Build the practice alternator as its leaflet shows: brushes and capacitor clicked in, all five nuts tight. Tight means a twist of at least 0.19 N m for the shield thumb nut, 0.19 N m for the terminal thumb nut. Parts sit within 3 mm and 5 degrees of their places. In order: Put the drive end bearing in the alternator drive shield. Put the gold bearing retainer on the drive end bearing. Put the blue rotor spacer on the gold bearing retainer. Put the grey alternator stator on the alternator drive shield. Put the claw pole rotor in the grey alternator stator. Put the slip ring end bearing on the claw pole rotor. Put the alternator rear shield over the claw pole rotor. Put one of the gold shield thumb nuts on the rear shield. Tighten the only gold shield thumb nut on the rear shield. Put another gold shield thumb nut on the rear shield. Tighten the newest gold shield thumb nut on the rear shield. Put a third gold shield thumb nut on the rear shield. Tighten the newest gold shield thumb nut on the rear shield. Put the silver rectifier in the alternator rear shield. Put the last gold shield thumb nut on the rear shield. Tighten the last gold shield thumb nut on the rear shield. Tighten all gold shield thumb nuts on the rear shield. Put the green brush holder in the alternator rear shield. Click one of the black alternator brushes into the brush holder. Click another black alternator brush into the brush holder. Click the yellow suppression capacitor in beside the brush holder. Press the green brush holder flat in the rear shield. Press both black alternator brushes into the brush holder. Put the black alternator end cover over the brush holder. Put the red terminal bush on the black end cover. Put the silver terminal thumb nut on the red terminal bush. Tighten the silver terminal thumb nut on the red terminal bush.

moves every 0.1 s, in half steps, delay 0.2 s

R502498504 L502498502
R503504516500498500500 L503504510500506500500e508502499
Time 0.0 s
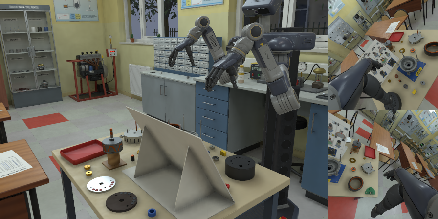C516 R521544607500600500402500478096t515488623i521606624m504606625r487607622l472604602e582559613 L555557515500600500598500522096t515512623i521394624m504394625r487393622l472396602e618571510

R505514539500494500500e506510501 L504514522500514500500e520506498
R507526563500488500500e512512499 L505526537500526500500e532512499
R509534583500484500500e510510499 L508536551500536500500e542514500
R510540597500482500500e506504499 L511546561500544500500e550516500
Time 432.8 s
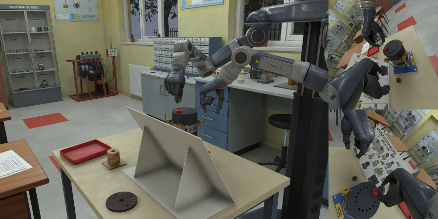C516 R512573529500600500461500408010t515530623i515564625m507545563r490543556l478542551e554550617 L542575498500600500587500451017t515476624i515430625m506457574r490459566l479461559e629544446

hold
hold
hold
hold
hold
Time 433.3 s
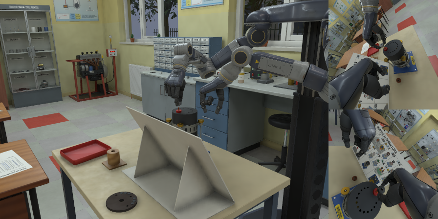C516 R512574528500600500461500408010t515530623i515564625m507545563r490543556l478542551e555551617 L542575498500600500587500451017t515476624i515430625m506457574r490459566l479461559e629543446

R502498502 L502500502
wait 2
R502500502
R502502502498500500500
R504506502
R504508502498500502500
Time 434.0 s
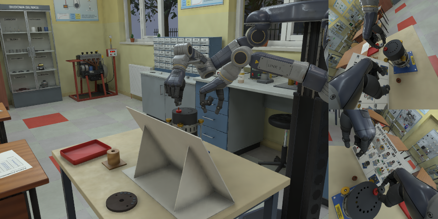C516 R512575529500600499461499408010t515530623i515564625m507545563r490543556l478542551e555551617 L542576498500600500587500451017t515476624i515430625m506457574r490459566l479461559e629543446

R502510502498500502500
R502510502
R502510500
R502508500t499510497
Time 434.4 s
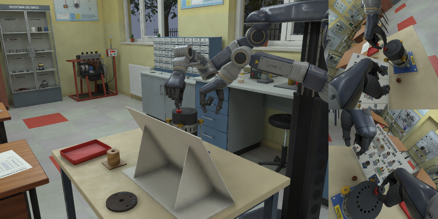C516 R512577529500600498461498408010t515530623i515564625m507545563r490543556l478542551e556553618 L542576498500600500587500451017t515476624i515430625m506457574r490459566l479461559e629543446

R502508500
R504506500
hold
R502500502
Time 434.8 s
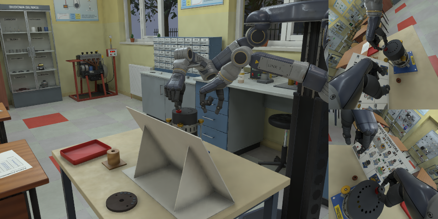C516 R512579529500600498461498408010t514530623i515564625m507545563r490543556l478542551e557554618 L542576498500600500587500451017t515476624i515430625m506457574r490459566l479461559e629543446

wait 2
Rt500505499i501494499
Rt500501500i500499500
Rt500499500i500501500
Rt500497500i500502500
Rt500496500i500503500
Rt500493500i500507499m500499502r500499502l500499501
Ri500506500m500499506r500498504
Rt501496501l501498505
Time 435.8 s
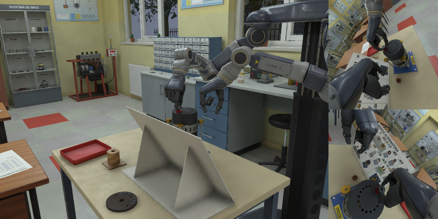C516 R512579529500600498461498408015t514526623i515568626m507545563r490543556l478542551e557554618 L542576498500600500587500451017t515476624i515430625m506457574r490459566l479461559e629543446

Rt501498501m499500506r500499506l501499504
Rm499500506
R505498508r500500504l500500502
R512498523502500500500e505498516
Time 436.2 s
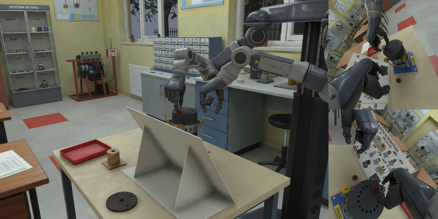C516 R512579529500600498461498408023t515521624i515573626m506544570r490541562l479540556e557554618 L542576498500600500587500451017t515476624i515430625m506457574r490459566l479461559e629543446

R507498535504500498500r500500502l500500502
R489498533m500500501l500500502 L502498502
R481500532i500493499
R493500532i500490499r500500501
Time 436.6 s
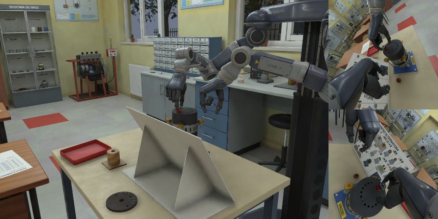C516 R513579533500600499461500408027t515521624i515581626m506544574r490541565l478540558e558554621 L542576498500600500587500451017t515476624i515430625m506457574r490459566l479461559e629543446

R514498523i501492499l501500501
R532498507i500498500
R539498489i500501500
R542500474
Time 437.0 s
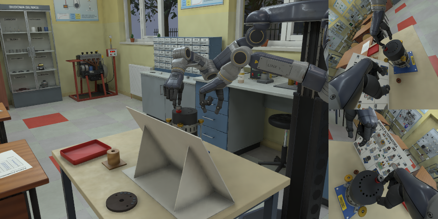C516 R512579539500600500461500408022t515521624i515571625m506544574r490541566l479539559e561556624 L542575498501600500587499451017t515476624i515430625m506457574r490459566l479461559e629543446

R535502465
R515502467i500508502
R490500477t500499500i500508502
R472498496i500502500
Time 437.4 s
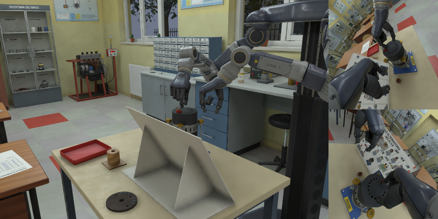C516 R519579536500600500461500408020t515521624i516568624m506544574r490541566l479539559e561557623 L542575499500600500587499451017t515476624i515430625m506457574r490459566l479461559e628543446

R463498513e488484501
R458498524
R465500533i498495499
R489500535i498491499
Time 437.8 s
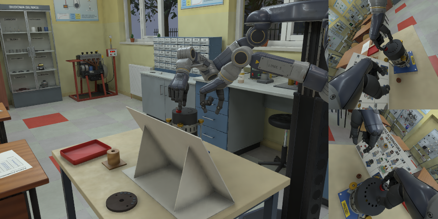C516 R515579532501600500462500407026t515520624i517579626m506544574r490541566l479539559e559555621 L542575498500600500587500451017t515476624i515430625m506457574r490459566l479461559e629543446

R514498527i499492499
R533498509i500497500
R541500490i501500500
R540500473
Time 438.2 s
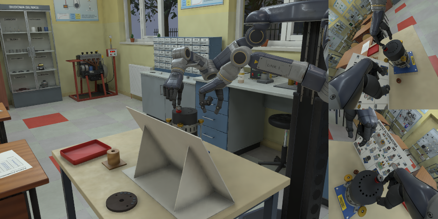C516 R511579539501600500461500408024t515520624i514573625m506544574r490541566l479539559e560555624 L541575498501600500587499451017t515476624i515430625m506457574r490459566l479461559e629543446

R533500465i501504501
R515502467i500508502
R492502477i499508502
R472498496i499502500
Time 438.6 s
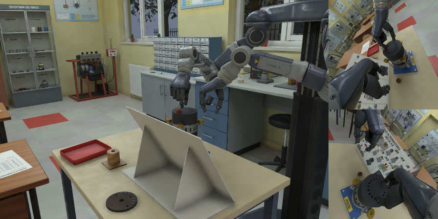C516 R519579535500600500461500408022t515520625i516570625m506544574r490541566l479539559e561557622 L542575498500600500587499451017t515476624i515430625m506457574r490459566l479461559e629543446

R463496513i499501500
R458498524e489484507
R465500533i498494499
R489500537i499491499
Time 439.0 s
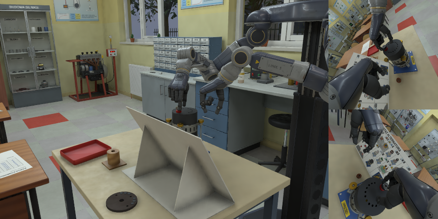C516 R514579533501600500462500408027t515520624i516581626m506544574r490541566l479539559e558554621 L542575497500600500587500451017t515476624i515430625m506457574r490459566l479461559e629543446

R514498525i500493499
R534498507i500498500
R541498490
R542500474i501501500
